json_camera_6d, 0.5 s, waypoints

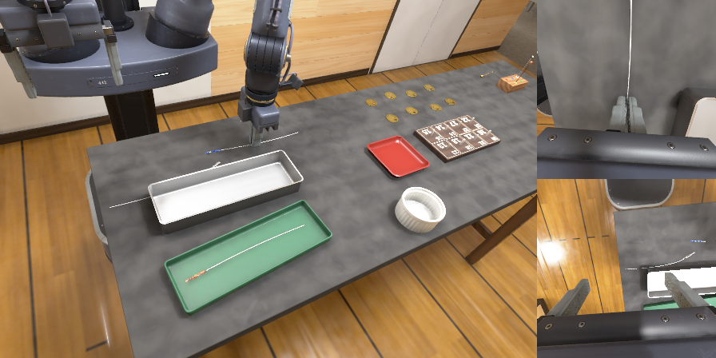R -297 -149 514, -12 66 74, 88 -27 38, 110. L -32 -93 805, -12 66 74, 42 71 -56, 4. Camera 551, 12 -66 -74
{"right": {"position": [-0.297, -0.149, 0.514], "rotation": [-0.450, -0.702, 0.552, 0.885, -0.266, 0.382], "gripper": 0.110}, "left": {"position": [-0.032, -0.093, 0.805], "rotation": [0.901, -0.241, 0.362, 0.417, 0.713, -0.564], "gripper": 0.004}}

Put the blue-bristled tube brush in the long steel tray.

{"right": {"position": [-0.297, -0.149, 0.514], "rotation": [-0.450, -0.701, 0.553, 0.885, -0.266, 0.382], "gripper": 0.110}, "left": {"position": [-0.031, -0.102, 0.795], "rotation": [0.901, -0.240, 0.362, 0.417, 0.713, -0.564], "gripper": 0.000}}
